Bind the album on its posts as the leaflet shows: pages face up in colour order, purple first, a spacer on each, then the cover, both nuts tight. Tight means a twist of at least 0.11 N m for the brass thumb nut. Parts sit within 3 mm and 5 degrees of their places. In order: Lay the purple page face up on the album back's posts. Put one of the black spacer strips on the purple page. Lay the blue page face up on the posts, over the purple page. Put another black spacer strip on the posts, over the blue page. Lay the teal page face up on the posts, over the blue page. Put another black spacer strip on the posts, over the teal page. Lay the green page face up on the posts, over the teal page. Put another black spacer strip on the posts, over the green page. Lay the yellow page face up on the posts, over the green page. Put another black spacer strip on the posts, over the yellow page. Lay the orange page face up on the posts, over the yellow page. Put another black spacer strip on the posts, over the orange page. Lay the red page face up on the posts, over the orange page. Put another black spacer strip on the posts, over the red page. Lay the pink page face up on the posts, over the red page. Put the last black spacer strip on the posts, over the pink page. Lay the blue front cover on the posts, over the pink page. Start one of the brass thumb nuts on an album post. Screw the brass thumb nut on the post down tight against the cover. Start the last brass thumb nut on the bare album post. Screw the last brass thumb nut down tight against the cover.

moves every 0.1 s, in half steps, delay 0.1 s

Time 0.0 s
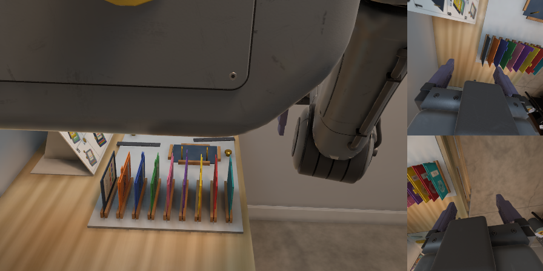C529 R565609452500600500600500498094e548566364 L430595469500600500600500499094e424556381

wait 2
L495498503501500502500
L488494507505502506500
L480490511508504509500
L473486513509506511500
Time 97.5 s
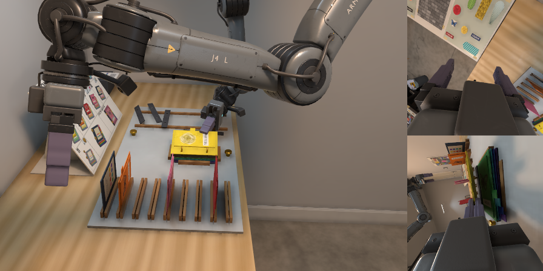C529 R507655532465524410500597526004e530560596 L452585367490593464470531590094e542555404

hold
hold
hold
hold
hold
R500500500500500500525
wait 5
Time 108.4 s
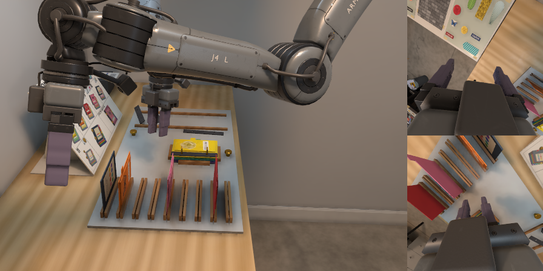C529 R471634487494597475411506544029e461532570 L452585367490593464470531590094e542556404

R443502432488444511500e481488452
R452506437491452510500
R467508452494468506500
R482508469497484503500
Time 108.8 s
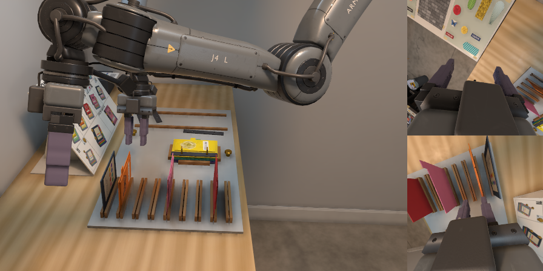C529 R459635473499594466400501506029e457531560 L452585367490593464470531590094e542555404

R494506486
hold
R500500500500500500500
hold
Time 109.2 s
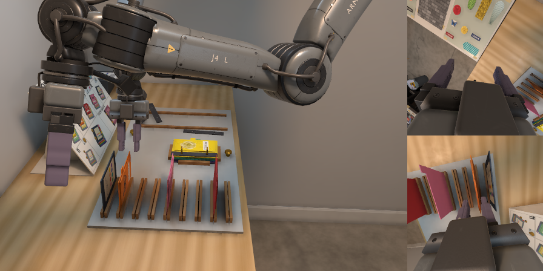C529 R457636470499594466400500502029e457531559 L452585367490593464470531590094e542555404

hold
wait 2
R495510496
R488524490
R491536487
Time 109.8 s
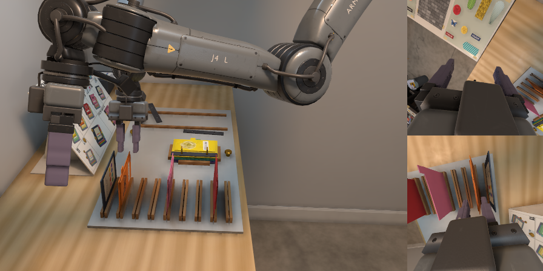C529 R456638469499594466400500502029e458532557 L452585367490593464470531590094e542555404

R495544490
R497538495
R499524498
hold
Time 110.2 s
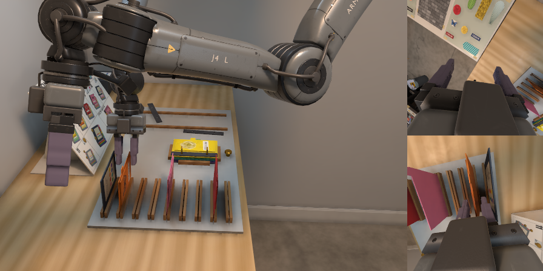C529 R455645468500594466400500502029e460536553 L452585367490593464470531590094e542555404

hold
R500500500
hold
R500500500500500500471
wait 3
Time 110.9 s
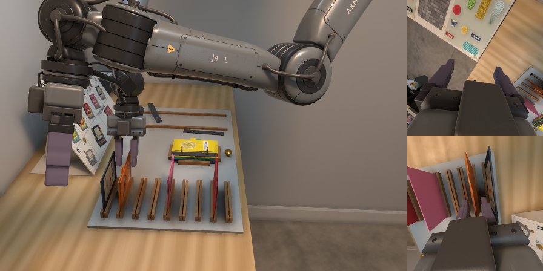C529 R455646468499594466400500502029e460536553 L452585367490593464470531590094e542555404

hold
hold
hold
hold
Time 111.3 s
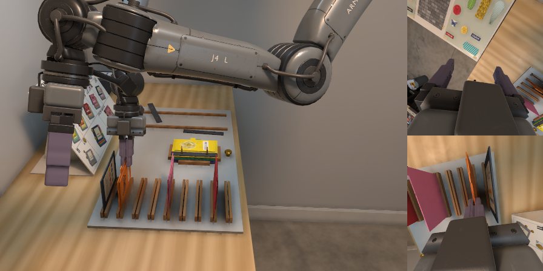C529 R455646468499594466400500502004e460536553 L452585367490593464470531590094e542555404

R499498502
R500482506
R500462515
R500436535e481460549
R500416554e480446571
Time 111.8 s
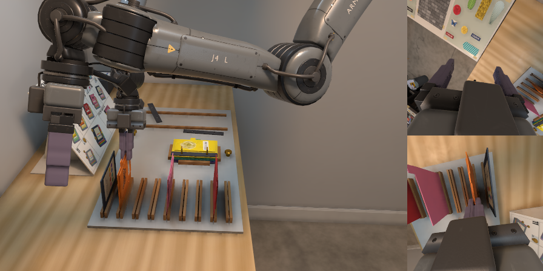C529 R456638471499594466400500502004e458532559 L452585367490593464470531590094e542555404

R499418579e489444591
R502432597e504446604
R508454611495504494500e523454616
R515474615491512489500e542460624
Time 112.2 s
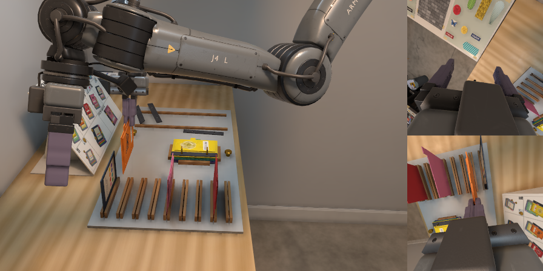C529 R456623491500593464400501503004e459520581 L452585367489593464470531590094e542555404

R531490616481522480500e559464627
R544494608473532473500
R557498595466538469500
R563500580462542465500
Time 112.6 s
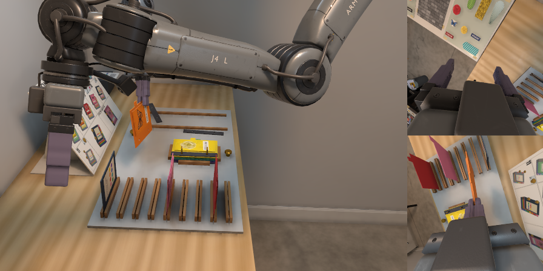C529 R463621512506587450404518520004e469514602 L452585368489593465470531590094e542556404

R567502569461544463500
R566506558461544463500
R567512548461544463500
R565514539461544463500
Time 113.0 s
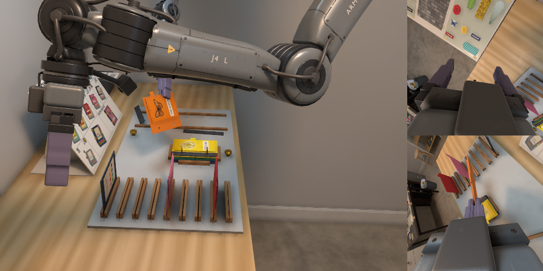C529 R478622527506566426424551539004e483509616 L452585367489593465470531590094e542556404

R565518528463546464500
R564522517463546464500
R565528507461544463500
R563536500461544465500
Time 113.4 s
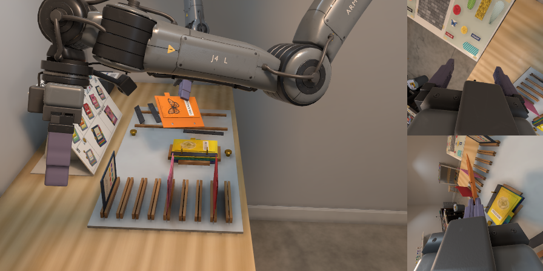C529 R492626532493542410457581541004e489519616 L452585367489593464470531590094e542556404

R558546495462546465500e582626458
R552556495464544466500
R539560495471536472500
R528560498479526479500
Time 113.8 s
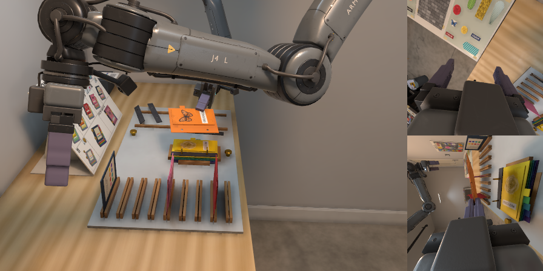C529 R506638532470519406493597522004e513550605 L452585367490593464470531590094e542556404

R513544498489516488500
R502524499497508495500e541520481
R496510501e517502499
hold
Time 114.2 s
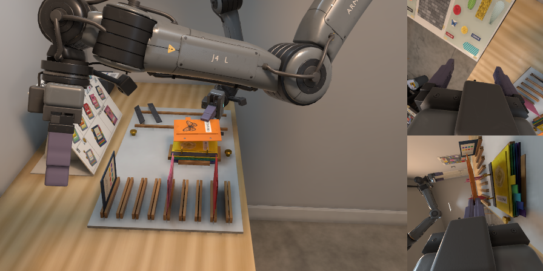C529 R507644532465517408500598518004e524557600 L452585367489593464470531590094e542555404

R499502498
hold
hold
hold
hold
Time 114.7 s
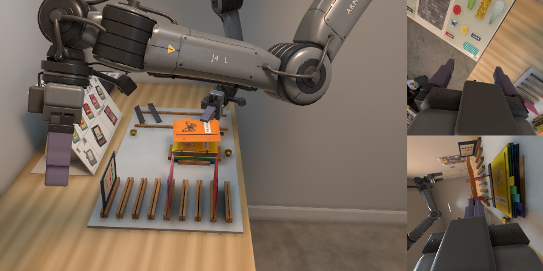C529 R507644532465517408501598518004e524557600 L452585367490593464470531590094e542555404

R498506499499504502500
R498514501498506501500
R498524499498508501500e544520474
R496530501499508502500
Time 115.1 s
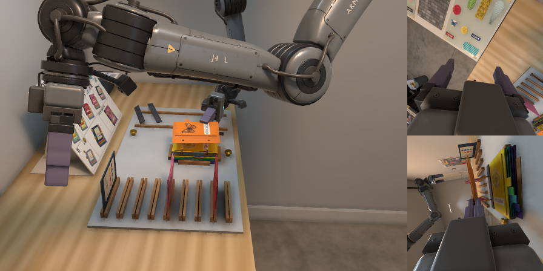C529 R507647532461515409500599516004e530560596 L452585367490593464470531590094e542555404

R499530502
R500524500502502501500
R499518498508502500500
R499514498513500500500
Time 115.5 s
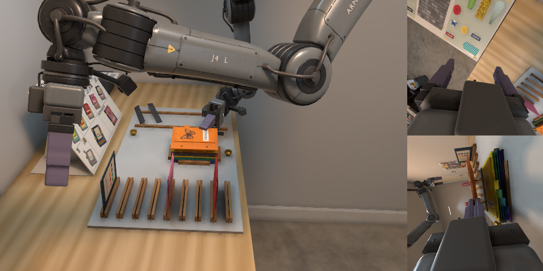C529 R507652532459516410500598518004e535563590 L452585367490593464470531590094e542555404

R498508499513500500500
R500508500511500499500
hold
hold
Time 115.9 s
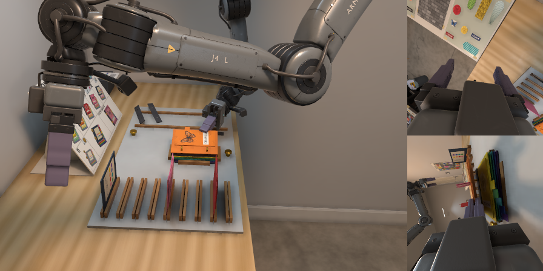C529 R507654532458523412501597525004e531561594 L452585367490593464470531590094e542555404

hold
R500500500500500500525
hold
hold
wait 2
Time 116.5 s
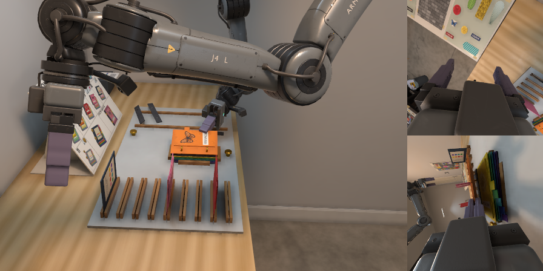C529 R507654532459524412500597526004e530561594 L452585367490593464470531590094e542555404

hold
hold
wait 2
R500498506
R499494516502498501500
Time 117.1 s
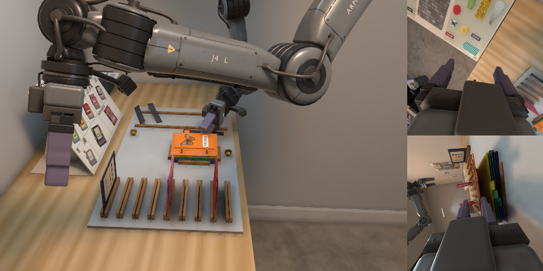C529 R506654532459524412500597526029e530561594 L452585367490593464470531590094e542555404

R494490532503494503500
R485486543508488507500
R473484548519472514500
R461484551529456521500e380432551
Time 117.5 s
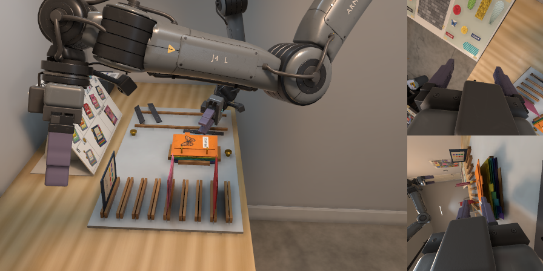C529 R505652539464527410495595531029e522554602 L452585367490593464470531590094e542555404

R454490553538444526500
R456498554543438530500
R458502554544436532500
R460504555545436531500
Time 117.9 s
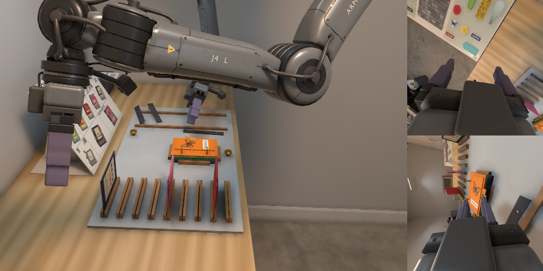C529 R495650551494549413459578547029e494536610 L452585367490593464470531590094e542555404

R460506555545436531500
R457508558544434532500
R457508558545432531500
R453508559547434531500e474450503
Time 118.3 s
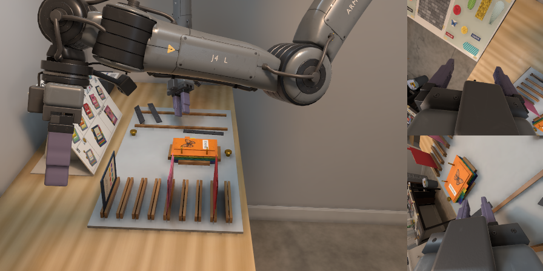C529 R486651563515576437422549540029e481519610 L452585367490593464470531590094e542555404

R448508559546434533500
R448508561546432533500
R442508560546432533500
R440510559544434532500e485500487
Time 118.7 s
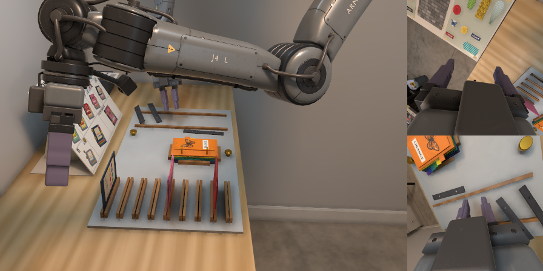C529 R477653575517594470403521511029e478514610 L452585367490593464470531590094e542555404

R443516556539442529500
R447522549534452525500
R460520534524466518500
R476516518514482510500
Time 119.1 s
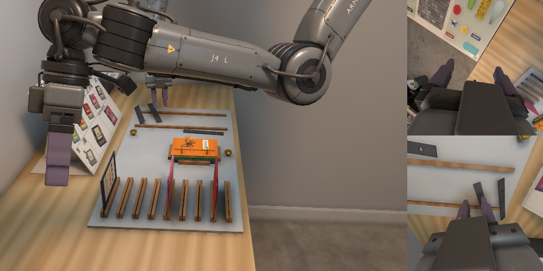C529 R463657588500600506405501469029e474516606 L452585367490593464470531590094e542555404

R489510509
R498504501502498501500
hold
hold
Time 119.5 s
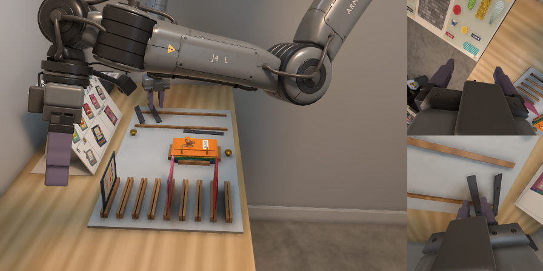C529 R461658590497599510407500464029e474517605 L452585367490593464470531590094e542555404

hold
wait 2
R500514500
R501528498
R501538498
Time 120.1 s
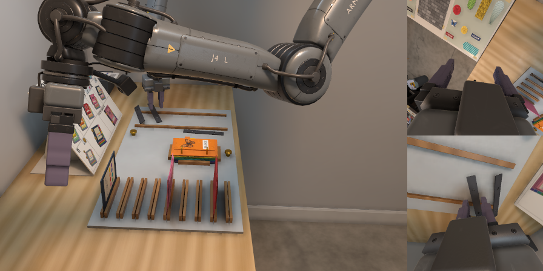C529 R461659590497599510407500464029e474518604 L452585368489593464470531590094e542555404

R500542500
R500532500
R500518500
R498506501499500502500
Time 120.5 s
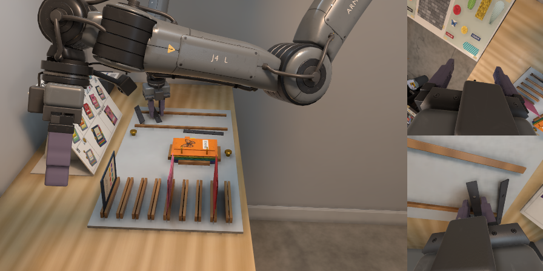C529 R461668590497599510407500464029e473525599 L452585367490593464470531590094e542555404

hold
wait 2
R500500500500500500471
hold
hold
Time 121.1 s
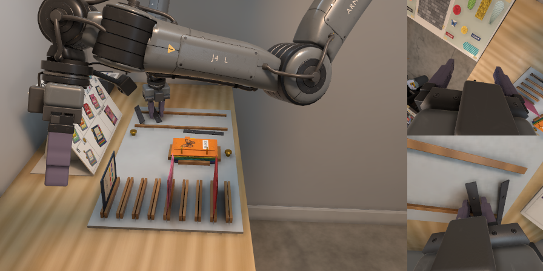C529 R461668590496599509407500464029e473525599 L452585367490593464470531590094e542555404

hold
hold
hold
R501490496
R502476492500504500500
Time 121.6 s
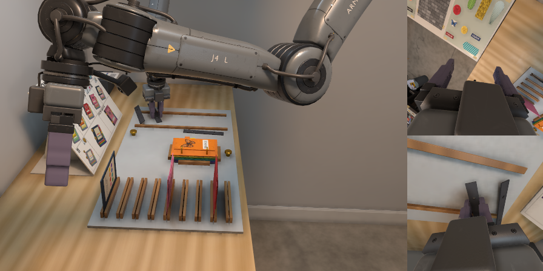C529 R462668590496599509407500464021e473525600 L452585367490593464470531590094e542555404

R509458478498516499500
R522440455498530499500
R532440430498548499500e499468516
R541454408496568499500e494488500
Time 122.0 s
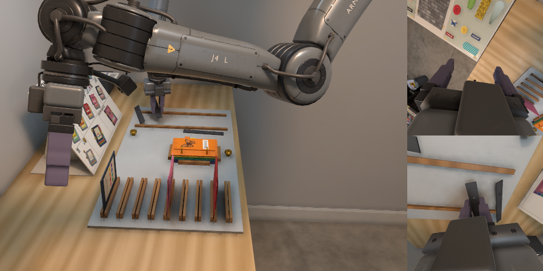C529 R465657582497600509402499480021e474517605 L452585368489593464470531590094e542555404

R547470393496580499500e491510487
R550482390496584499500e491526476
R549492389496584501500e489536467
R548498391496584501500e491542462
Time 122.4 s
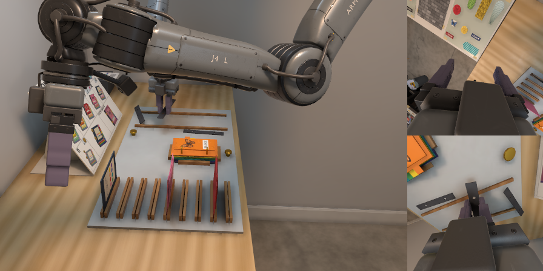C529 R475651559502600506408499539021e472522600 L452585367490593464470531590094e542556404

R549500389496586501500e493550454
R549500387497586503500e496554451
R549502387499584504500e502562444
R549504387499582504500e509566438
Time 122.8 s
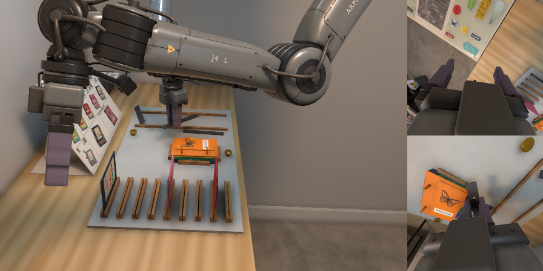C529 R485651535502600502450500587021e471534589 L452585367490593464470531590094e542556404

R544510398499572504500e511562436
R536516417499556502500e516554442
R524516442499536502500e515540457
R513512471499516502500e509522478
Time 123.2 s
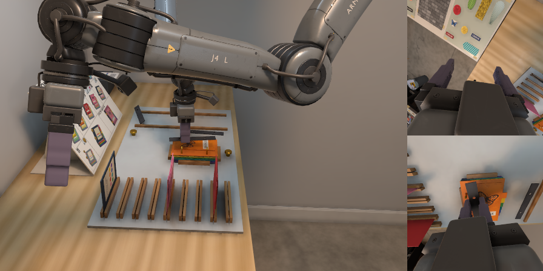C529 R494654514501600500496500600021e474546577 L452585367490593464470531590094e542555404

R503508490e502508492
hold
R500500500
R502500501500502500500
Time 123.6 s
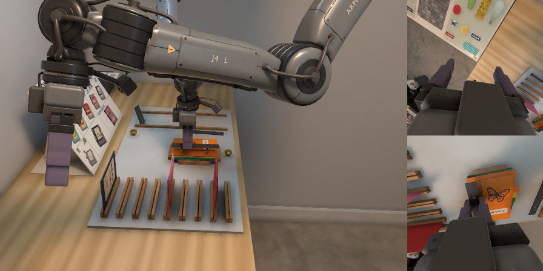C529 R495655512500600500500500600021e474547576 L452585367490593464470531590094e542556404

hold
R500500500
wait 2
R498500501
hold
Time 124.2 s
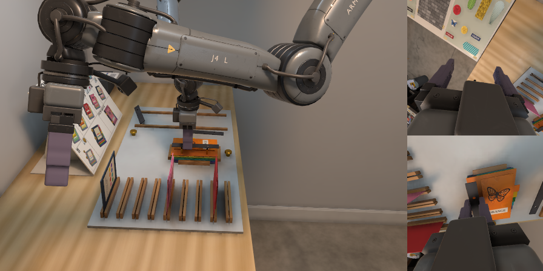C529 R495655512500600500501500600021e475547576 L452585367490593464470531590094e542556404

R498504501
R498508501
R498516501
R500522500
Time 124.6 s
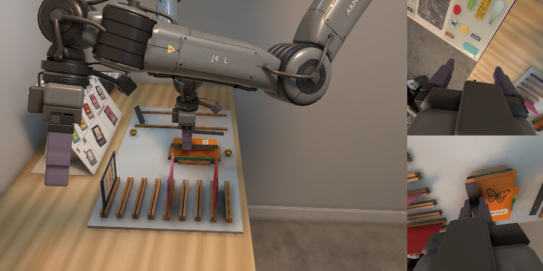C529 R494656512500600500501500600021e475547576 L452585367490593464470531590094e542556404

R502520501
R500516500
hold
hold
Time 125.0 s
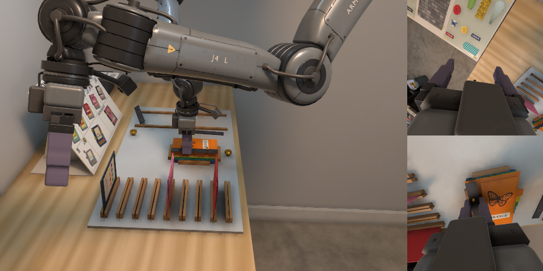C529 R494661512500600500501500600021e476549574 L452585367490593464470531590094e542556404

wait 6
R500500500500500500510
R500500500500500500508
hold
hold
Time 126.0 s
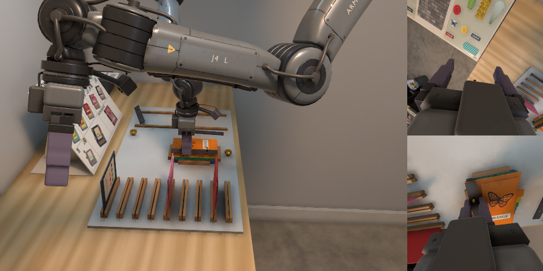C529 R494661512500600500501500600021e476549574 L452585367490593464470531590094e542556404

hold
hold
R500498500
R500484500500498500500
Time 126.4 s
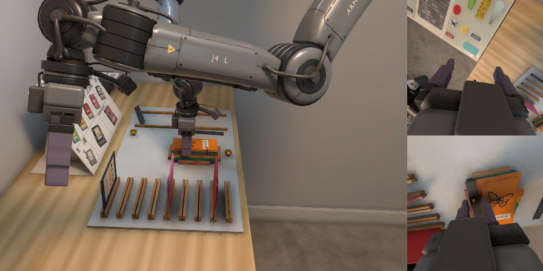C529 R494661512500600500501500600029e476549575 L452585367490593464470531590094e542556404

R501466498498496499500
R504440493498486501500e481476513
R508418488496472505500e476468511
R514414475493458508500e476472503
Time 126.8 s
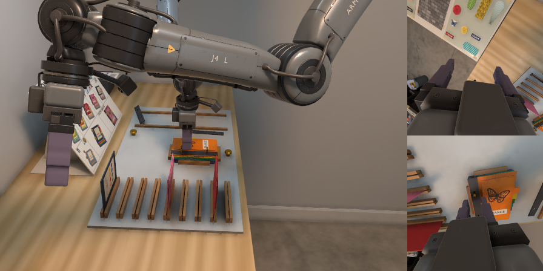C529 R495650511499600498493501600029e472544577 L452585367489593464470531590094e542555404

R523426465491446510500e478482491
R529446454491440510500e482492478
R533464447490438512500e485498468
R534478444488436511500e486498462
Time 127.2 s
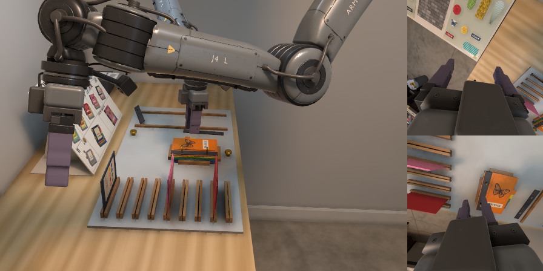C529 R499637504494599491459506591029e469541575 L452585367490593464470531590094e542556404

R534490444488436511500e485500460
R533496441488436511500e487500454
R535496440488438511500e486498450
R536498438488438511500e487496441
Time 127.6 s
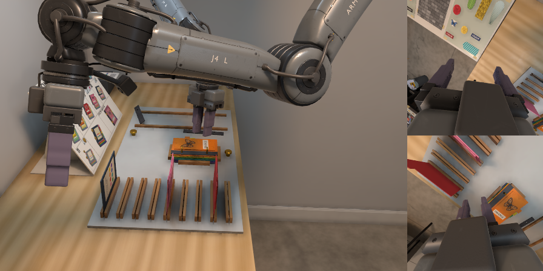C529 R506634492493598479420507560029e466541566 L452585367490593464470531590094e542556404

R536500436490438512500e489498434
R535502433491444510500e492500431
R533506435491452508500e498500432
R522508450494468505500e501500450
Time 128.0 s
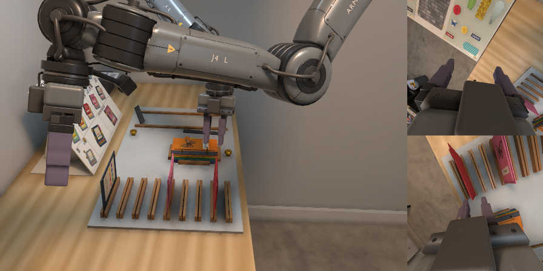C529 R514634477496595469402502518029e463541552 L452585367490593464470531590094e542556404

R512508468497482503500
R506506487
R501502496
hold
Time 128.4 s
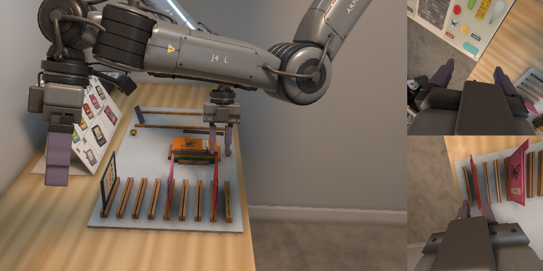C529 R518636470499594466400499501029e464541544 L452585367490593464470531590094e542555404

hold
hold
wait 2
R495510494
R488522490
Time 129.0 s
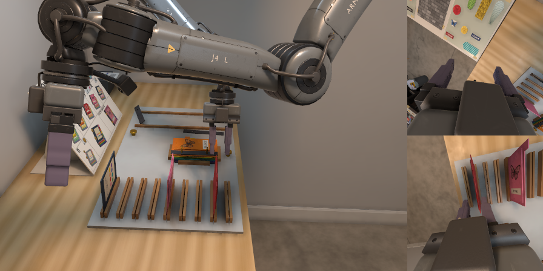C529 R517636469499594466400500502029e464542544 L452585367490593464470531590094e542555404

R491536489
R495544488
R498536493
R499524498e503504490
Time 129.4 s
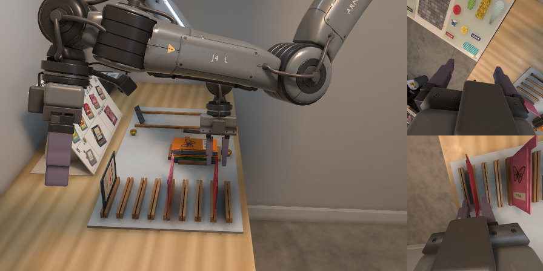C529 R515644467499594466400500502029e466544542 L452585367490593464470531590094e542555404

hold
R500502500
hold
hold
R500500500498498499471
